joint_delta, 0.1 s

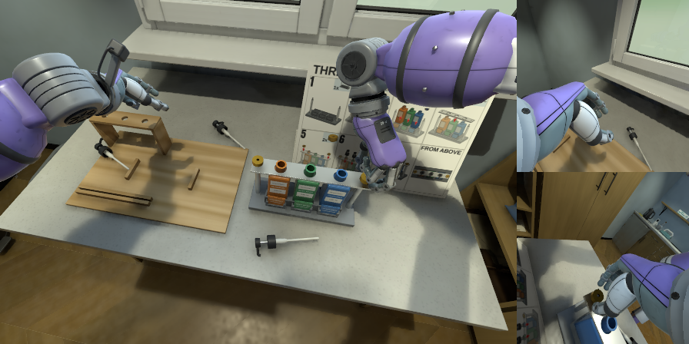R joints 115 32 -112 83 107 -104 -161, 447 -212 164, -1 1 -100, -87 -49 0, 33, tips 15 23 125, 24 70 126, 6 71 126, -10 40 66. L joints 68 64 -52 119 29 -67 114, 563 246 243, 44 -44 -78, -71 -71 0, 34, tips 15 -22 125, 24 -71 125, 7 -71 125, -10 -40 66. Torso joints 457. Base. Head 3 54. Camera 148 4 573, 58 3 -81, 5 -100 0

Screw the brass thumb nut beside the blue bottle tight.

R495492493514464500462500t500500500i500500500m500500500r500500499 L500500500500500501500501t500500500i500500500r500500500 B500500500 E500499
